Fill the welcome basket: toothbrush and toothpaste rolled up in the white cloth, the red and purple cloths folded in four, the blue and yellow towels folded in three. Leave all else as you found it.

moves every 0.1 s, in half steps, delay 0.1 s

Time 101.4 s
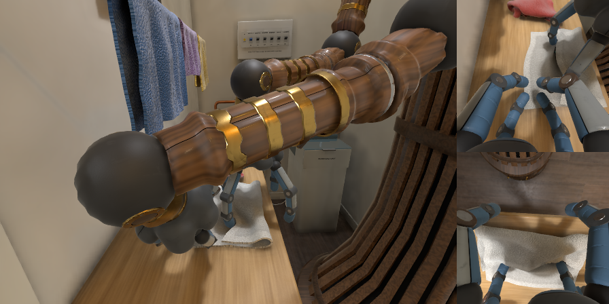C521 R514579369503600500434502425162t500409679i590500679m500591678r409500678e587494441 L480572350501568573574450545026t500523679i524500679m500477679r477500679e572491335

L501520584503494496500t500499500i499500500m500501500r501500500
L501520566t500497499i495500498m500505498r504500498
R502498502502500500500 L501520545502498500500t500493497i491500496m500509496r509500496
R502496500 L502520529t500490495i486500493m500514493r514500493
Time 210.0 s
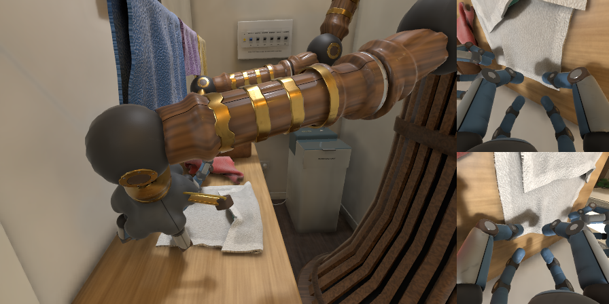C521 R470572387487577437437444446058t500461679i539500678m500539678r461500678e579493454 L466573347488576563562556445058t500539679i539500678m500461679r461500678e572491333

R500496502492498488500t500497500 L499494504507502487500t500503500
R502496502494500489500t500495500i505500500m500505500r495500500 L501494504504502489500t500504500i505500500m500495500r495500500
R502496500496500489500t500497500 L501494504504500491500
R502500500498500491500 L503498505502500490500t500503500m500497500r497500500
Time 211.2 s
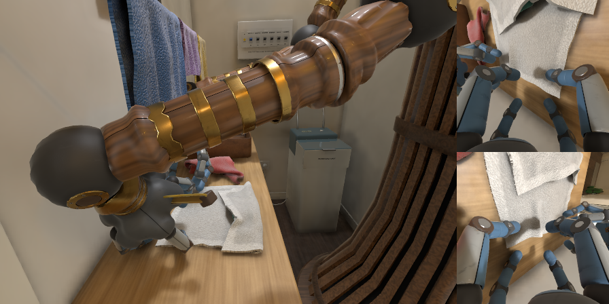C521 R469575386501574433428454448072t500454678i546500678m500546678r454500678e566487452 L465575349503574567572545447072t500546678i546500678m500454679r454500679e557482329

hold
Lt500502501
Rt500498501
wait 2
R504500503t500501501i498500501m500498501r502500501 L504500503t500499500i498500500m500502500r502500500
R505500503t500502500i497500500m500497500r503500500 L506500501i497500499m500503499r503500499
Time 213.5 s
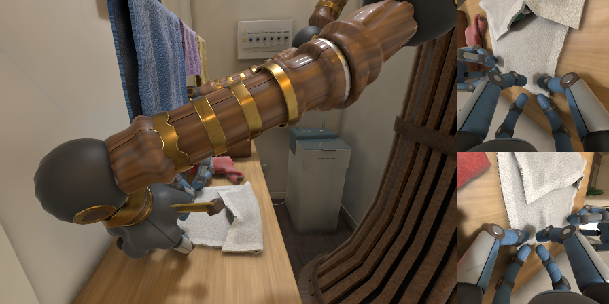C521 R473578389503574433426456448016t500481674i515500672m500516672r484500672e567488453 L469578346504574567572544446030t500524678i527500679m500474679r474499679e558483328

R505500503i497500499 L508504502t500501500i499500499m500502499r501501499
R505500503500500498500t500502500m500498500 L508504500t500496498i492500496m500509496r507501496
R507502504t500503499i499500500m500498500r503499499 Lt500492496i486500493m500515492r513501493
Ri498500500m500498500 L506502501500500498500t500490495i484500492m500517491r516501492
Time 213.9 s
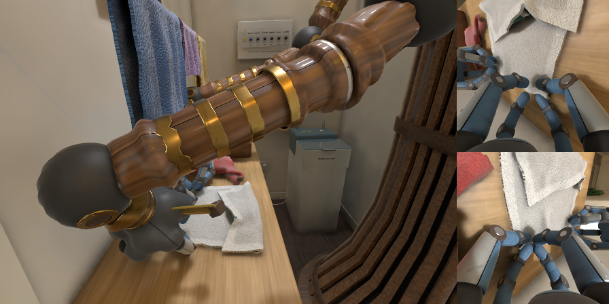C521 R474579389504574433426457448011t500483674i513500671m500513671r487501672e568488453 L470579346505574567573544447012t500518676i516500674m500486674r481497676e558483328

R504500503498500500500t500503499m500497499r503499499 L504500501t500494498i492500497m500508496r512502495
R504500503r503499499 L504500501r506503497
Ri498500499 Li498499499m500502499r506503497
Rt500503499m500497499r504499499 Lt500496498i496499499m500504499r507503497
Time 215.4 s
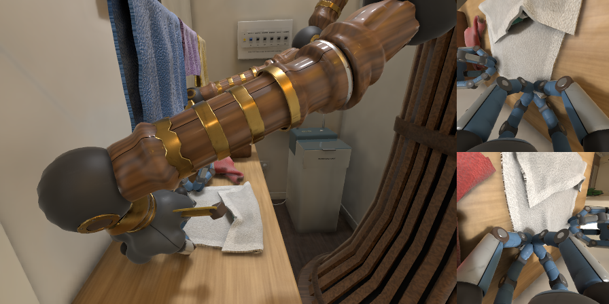C521 R474579389504574433426457449007t500485675i510499673m500512673r488502673e568488454 L470579346505574567573543447004t500514676i511501673m500490673r486497675e557483327

R506494501501500504500i495501498 L505492503499500504500
R510492502501500506500 L508490502498500508500
R512488502500500508500t500506497i495501497 L512488502500500510500m500507496
R510486502500500510500m500493497r508498496 L512484502500500510500
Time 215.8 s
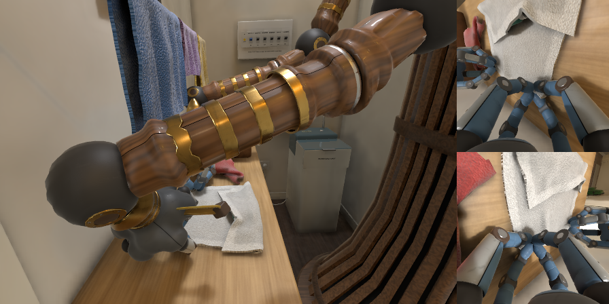C521 R475578389500575433428454448007t500485675i510499673m500512673r488502674e573491454 L471578346502574567570547446004t500514676i511501673m500491673r486497675e563486329

R512486502500498510500 L512484502500500510500r511503494
R512486502500498510500i495501497m500493496 L512486502500500508500
R512486502500500510500t500506497m500493496 L512486502500500508500
R512484502500500510500 L514484503500500510500
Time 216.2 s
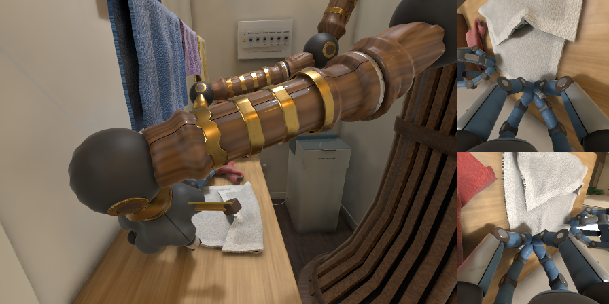C521 R477575389495575434432449447007t500485676i510499673m500512674r488502674e580494456 L473575346496575567567551446004t500514676i511502673m500491673r486497675e571490331

R514484501500500508500 L516482503498500510500
R516482501502500509500i494501497 L518482504496500507500
R516480501502502509500t500506497r509498495 L518480504496500507500
R518480502505502507500 L518480502496500509500
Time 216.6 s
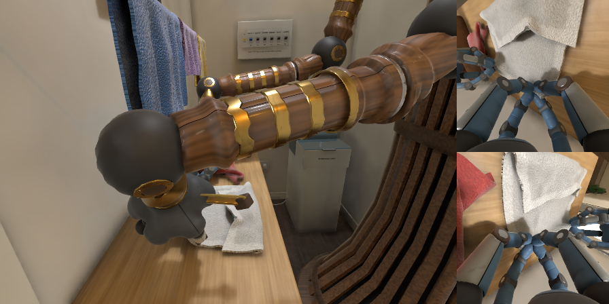C521 R480571389490576435435445447006t500486676i510499673m500512674r488502674e587496457 L477571346491576565564554445004t500514676i511502673m500491673r486497675e579494334

R518480502505500507500m500492496 L520480502494500509500
R520482500505500507500t500507497 L522480502494498507500
R520482500507502507500 L522480502494498507500
R520482500507502507500 L522484502495500505500
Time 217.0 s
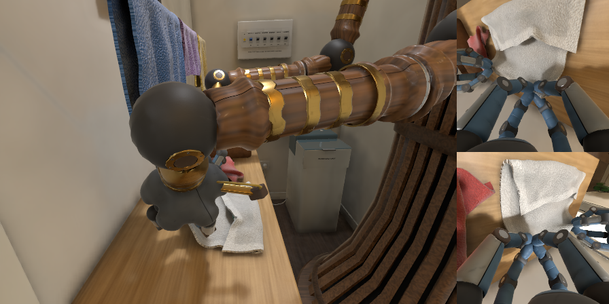C521 R484567389484578440438445444006t500486676i510499673m500512674r488502674e595498459 L481566345485578561561556443004t500514676i511502673m500491673r486497675e589497337

R520484500507500506500t500507496i493501496m500491495r510498495 L522486504493500505500
R520486500507500504500 L522486502491498504500
R522488502508502502500 L524486503491498502500
R524488501510502502500 L526488503491498502500
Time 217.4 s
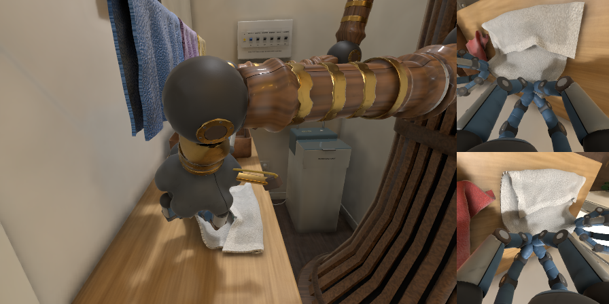C521 R488564390482581444439446442006t500486676i509499673m500511674r488502675e600499460 L485564345483581556560554441004t500514676i511502673m499491673r486497675e596499339

R525486499512502502500 L528488504489498502500
R527488499514504503500 L528488502487498504500
R526490501514504503500 L526488501487496504500
R524490501512502502500 L524490503487496502500
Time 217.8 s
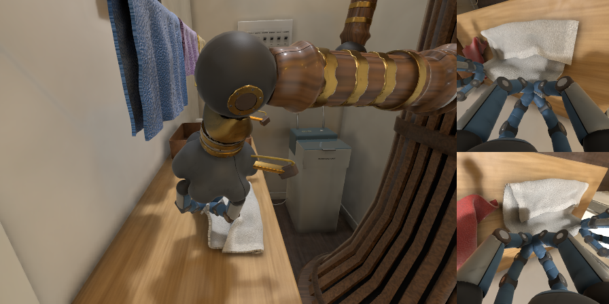C521 R493562389479586453439451438006t500486676i509499673m500511674r488502675e605500461 L491562345480585548560549437004t500514676i510501673m500491673r486497675e605500342

R522492500510502500500 L522492502488498500500
R518494502508502500500 L520494502492498500500t500492496
R512494500506502501500 L514494503494498501500
R508496502
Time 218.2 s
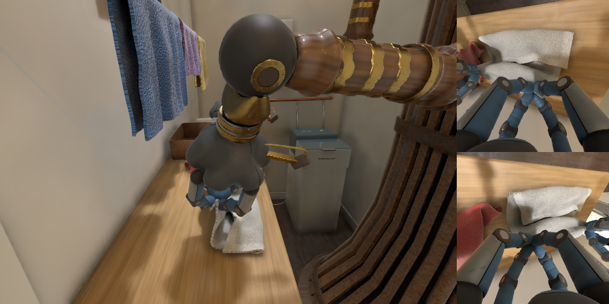C521 R497561389478588459438455436006t500486676i509499673m500511674r488502675e608500461 L495561345478589541561545435003t500514677i510501673m500491673r486497676e610501344

R504498501502500500500 Lr512503494
L502498500
Lm500507497
Lm500507496r512503493
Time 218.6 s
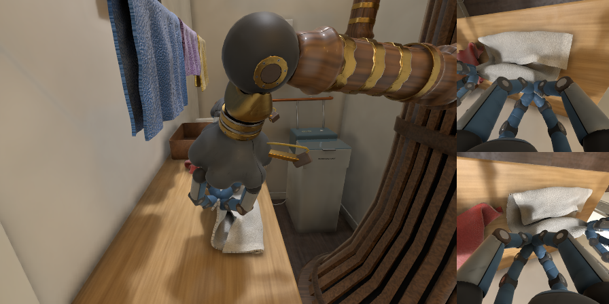C521 R497561389478589460438455436006t500486676i509499673m500511674r488502675e608500461 L495561345479589541561545435003t500514677i510502673m500491673r486497676e611501344

R504498503
Li493498497
Lm500507496
hold
R504500501 L506498501t500491495
R510502500502500502500 L512500502497500504500m500508496
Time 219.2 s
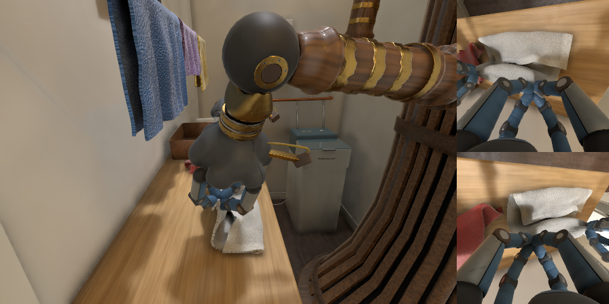C521 R497561390478589460438455436006t500486676i509499673m500511674r488502675e608501461 L495561345479589541561545435003t500514677i510502674m500491673r486497676e611501344

R518502502503500505500 L520502502495500505500
R524504503503502505500 L526504503495500505500
R526504501505502505500 L528506502495500505500i493498496r513503493
R527506499505502505500 L528508502495498505500
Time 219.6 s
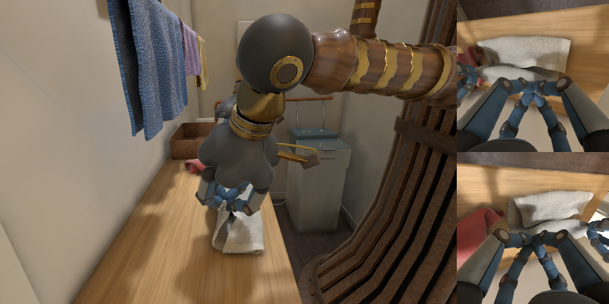C521 R501562390474589463439455435006t500486676i509499673m500511674r488502675e613501463 L500562345475589538560545433003t500514677i510502674m499491674r486497676e618501346

R524508501505502505500 L526506501497498505500
R522508500503502505500 L528508502497498505500
R522508500503502505500 L524508501495498505500
R522508502505500505500 L524508503495500505500
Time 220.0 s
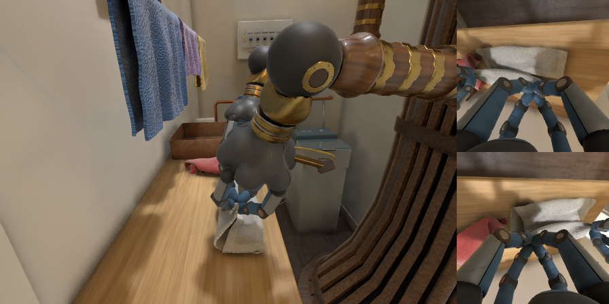C521 R506564390471589465439455435006t500486676i509499673m500511674r488502675e618501465 L505564345472589535559545433003t500514677i510502674m499491674r486497676e626501348

R522508500505500505500 L522508502495500505500
R522510500503502505500 L522512500495498505500
R520512500503502505500 L522512502495498505500
R520512500503502505500 L522512502497498504500
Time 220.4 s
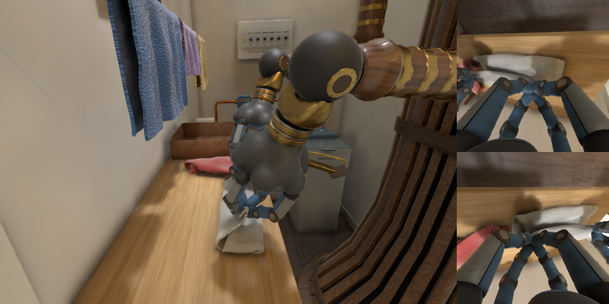C521 R510566390468589469440455434006t500486676i509499673m500511674r488502675e622501467 L509566345468589531558545432003t500514677i510502674m499491674r486497676e633500350

R520512502503502505500 L520512502497498504500
R518512502503500505500 L518510500495498503500
R514508501504500503500 L516508501495500503500
R512508500 L512506502497500504500
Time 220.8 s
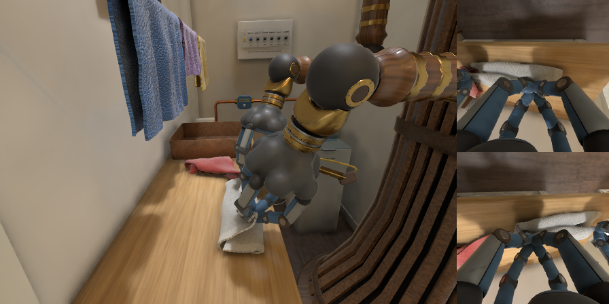C521 R513569390465589471441455433006t500486676i509499673m500511674r488502675e625501468 L513569345466589528558544431003t500514677i510502674m499492674r486497676e638499351

R508504502502502502500 L508504502
R504502501
R502498500500500500500
hold
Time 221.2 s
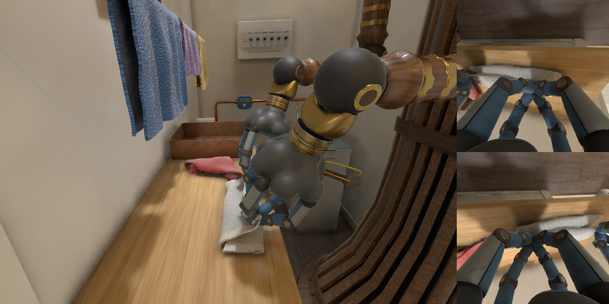C521 R515570389464589473441455433006t500486676i509499673m500511674r488502675e625501469 L514570345464589528557544431003t500514677i510502674m499492674r486497676e639498352

hold
hold
hold
R506500501502500502500 L506500501500498502500
R512502500 L512500500497498504500
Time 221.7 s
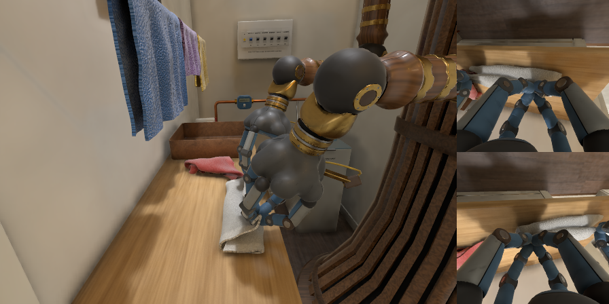C521 R514570390464589473441455433006t500486676i509499673m500511674r488502675e626501469 L514570345464589528557544431003t500514677i510502674m499492674r486497676e640498352

R516502499504502503500 L518500502
R518502500503502505500 L520502502497498504500
R520502500503502505500 L520504502495498505500
R522502500505502505500 L522502502495498505500
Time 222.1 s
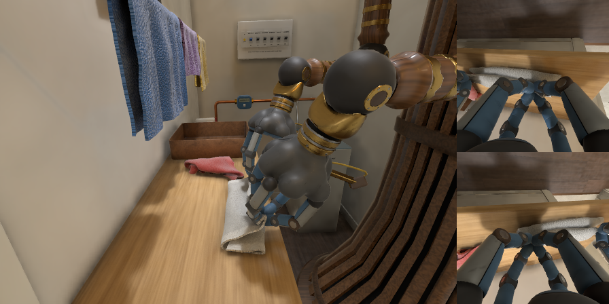C521 R518570389461589475442455432006t500486676i509499673m500511674r488502675e628500470 L518571345461589525557544431003t500514677i510502674m499492674r486497676e646497353

R522504500505502505500 L520502500497498505500e532492494
R520504500503502505500 L520504500497498505500e531492488
R515502499503502505500 L516502501497498504500
R510500500 L512500500497498504500
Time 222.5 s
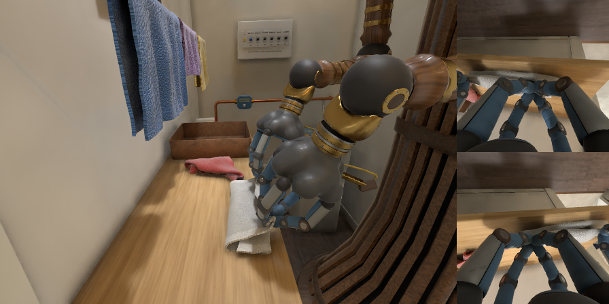C521 R522571389458588479442455432005t500486676i509499673m500511674r488502675e631500472 L521571345458588522556544430003t500514677i510502674m499491674r486497677e652495352

R508500502502500500500 L506500501
hold
hold
hold
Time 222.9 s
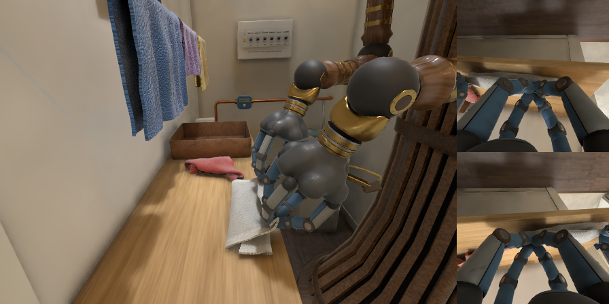C521 R523572389457588480442456431005t500486676i509499673m500511674r488502675e631500472 L522572345457588521556545430003t500514677i510502674m499491674r486497677e653495353

hold
hold
R502498500 L502498498
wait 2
R502500500
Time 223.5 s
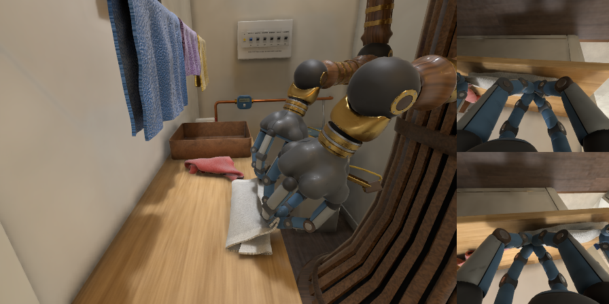C521 R523572389457588480442456431005t500486676i509499673m500511674r488502675e631500472 L522571344457588521556545430003t500514677i510502674m499491674r486497677e653495353

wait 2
R506500501502500502500 L508500502498500502500
R512502500501502504500 L514502503497498504500
R518504500503502505500 L518504504495498503500
R520504500505502505500 L520504502495498505500
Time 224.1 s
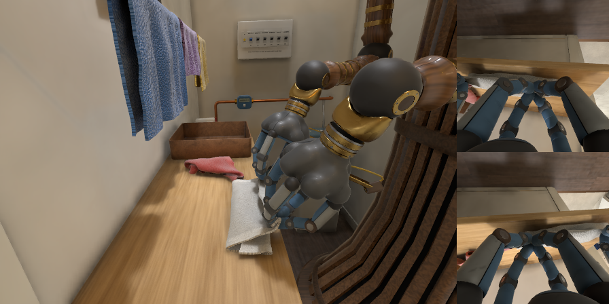C521 R524572389455587481442456431005t500486676i509499673m500511674r488502675e633500472 L524572345456587520556544430003t500514677i510502674m499491674r486497677e656494353

R520504502505504507500 L520504502494498507500
R518504502505504507500 L520506502495496505500e530488494
R516504499505502505500 L516504501495496505500
R512504500 L514504501
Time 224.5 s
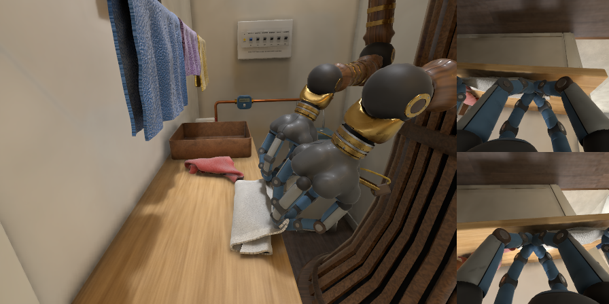C521 R528573389451586485443456431005t500487676i509499673m500511674r488502675e635500473 L528573345452586515556544430003t500514677i510502674m499491674r486497677e662491353

R508502502
R504500501
hold
hold
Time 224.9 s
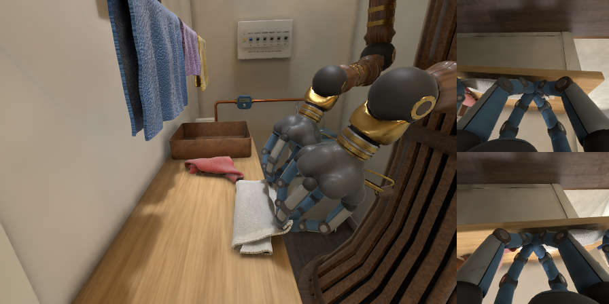C521 R529574389451586486443456431005t500487676i509499673m500511674r488502675e635500474 L529574345451586514556544430003t500514677i510502674m499491674r486497677e663491353

hold
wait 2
R508500502502502502500 L508500502498500502500
R512502500503502505500 L514502501497500504500
R518504502503502505500 L518502502497498505500
